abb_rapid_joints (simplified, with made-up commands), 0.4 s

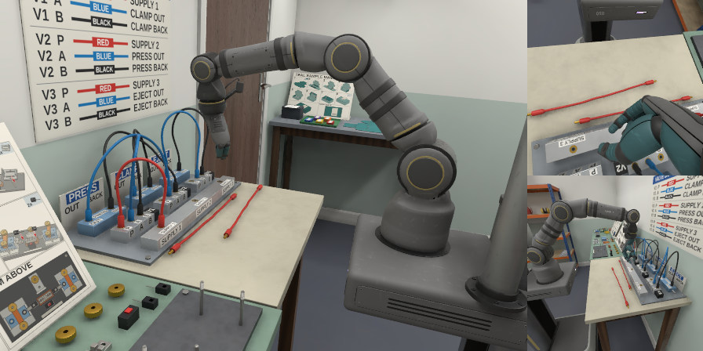R joints 9 37 8 68 -13 81 -123, 537 -98 146, 26 -61 -74, -49 58 -65, 10, tips 13 24 105, 13 55 106, 6 37 62. Torso joints 483. Base. Camera 173 791 402, 25 -92 -31, -96 -29 7
MoveAbsJ [9.4,36.6,8.0,67.6,-13.4,81.1,-123.4], v10, fine, tool0;
g_MoveTo 9.6;
Set_thumb [12.7,23.7,104.5];
Set_index [12.9,54.9,105.5];
Set_middle [5.7,36.8,62.0];
Set_torso [483.1];
Set_base [0.0,0.0,0.0];

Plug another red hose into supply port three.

MoveAbsJ [4.0,38.2,6.9,71.8,-28.5,89.8,-139.5], v80, fine, tool0;
g_MoveTo 10.0;
Set_thumb [12.8,23.5,104.4];
Set_index [12.9,54.8,105.5];
Set_middle [5.6,36.2,61.9];
